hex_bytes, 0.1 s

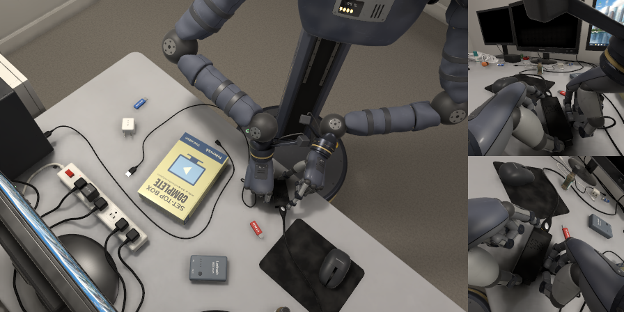R 163 1023 451, 14 98 15, -9 17 -98, 0, tips 15 37 107, 20 56 108, 7 45 63, -10 43 56, -22 42 51. L 216 998 434, -63 72 -31, -10 32 94, 60, tips 16 4 124, 15 -97 125, 7 -45 63, -10 -43 56, -22 -42 51. Base. Camera 1028, 6 88 48, 100 -7 0

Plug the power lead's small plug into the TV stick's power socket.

8047FE7FA8237E87DEFEC80080080080080080080080080080080080080080080080080080080080080085F800800800800800800800800800800800800800800800800800800
